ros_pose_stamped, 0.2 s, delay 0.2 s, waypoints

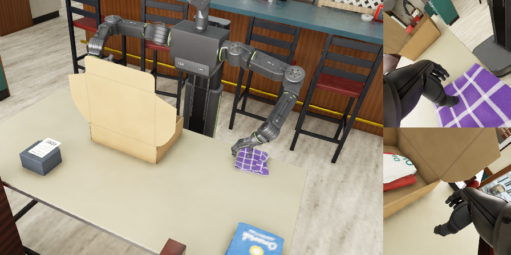R 438 -386 189, 0 1 -100, 97 25 0, 59, tips 13 4 105, 17 75 105, 3 75 106, -10 75 103, -23 76 91. L 365 399 31, 0 2 -100, -13 99 2, 50, tips 13 -8 104, 17 -71 106, 4 -70 105, -11 -71 102, -23 -73 92. Base. Camera 1622 604 1031, -76 -29 -58, -41 91 9
right_pose: {position: {x: 0.4384, y: -0.3865, z: 0.1886}, orientation: {x: -0.612, y: -0.791, z: -0.003, w: 0.003}}
right_gripper: {position: 0.0587}
right_thumb: {thumb_x: 0.0125, thumb_y: 0.0036, thumb_z: 0.1047}
right_index: {index_x: 0.0174, index_y: 0.0750, index_z: 0.1054}
right_middle: {middle_x: 0.0033, middle_y: 0.0749, middle_z: 0.1056}
right_ring: {ring_x: -0.0103, ring_y: 0.0752, ring_z: 0.1025}
right_little: {little_x: -0.0234, little_y: 0.0763, little_z: 0.0913}
left_pose: {position: {x: 0.3649, y: 0.3986, z: 0.0305}, orientation: {x: 0.063, y: -0.998, z: -0.010, w: 0.001}}
left_gripper: {position: 0.0498}
left_thumb: {thumb_x: 0.0129, thumb_y: -0.0081, thumb_z: 0.1042}
left_index: {index_x: 0.0175, index_y: -0.0707, index_z: 0.1056}
left_middle: {middle_x: 0.0035, middle_y: -0.0704, middle_z: 0.1052}
left_ring: {ring_x: -0.0107, ring_y: -0.0708, ring_z: 0.1023}
left_little: {little_x: -0.0230, little_y: -0.0727, little_z: 0.0917}
base: {forward: 0.0000, left: 0.0000, turn_left: 0.000}

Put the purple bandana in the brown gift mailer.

right_pose: {position: {x: 0.4385, y: -0.3867, z: 0.1884}, orientation: {x: -0.612, y: -0.791, z: -0.003, w: 0.003}}
right_gripper: {position: 0.0584}
right_thumb: {thumb_x: 0.0127, thumb_y: 0.0033, thumb_z: 0.1046}
right_index: {index_x: 0.0173, index_y: 0.0752, index_z: 0.1051}
right_middle: {middle_x: 0.0034, middle_y: 0.0753, middle_z: 0.1056}
right_ring: {ring_x: -0.0103, ring_y: 0.0753, ring_z: 0.1025}
right_little: {little_x: -0.0233, little_y: 0.0764, little_z: 0.0913}
left_pose: {position: {x: 0.3618, y: 0.3989, z: 0.0140}, orientation: {x: 0.063, y: -0.998, z: -0.010, w: 0.001}}
left_gripper: {position: 0.0502}
left_thumb: {thumb_x: 0.0129, thumb_y: -0.0079, thumb_z: 0.1042}
left_index: {index_x: 0.0175, index_y: -0.0710, index_z: 0.1055}
left_middle: {middle_x: 0.0035, middle_y: -0.0705, middle_z: 0.1052}
left_ring: {ring_x: -0.0106, ring_y: -0.0710, ring_z: 0.1023}
left_little: {little_x: -0.0229, little_y: -0.0727, little_z: 0.0917}
base: {forward: 0.0000, left: 0.0008, turn_left: 0.000}
